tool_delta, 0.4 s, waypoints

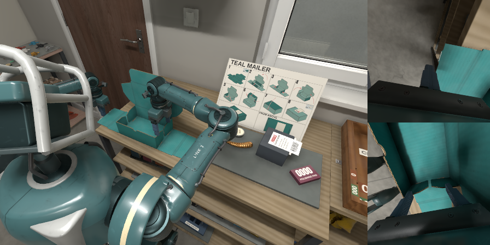R -107 617 632, 0 100 0, 47 0 88, 82. L -452 695 817, -1 100 -1, 88 0 -47, 0. Base. Camera 701, -1 69 73, 100 2 0

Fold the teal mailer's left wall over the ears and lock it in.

R500501510502500500501 L501515496500500500501 B500500500
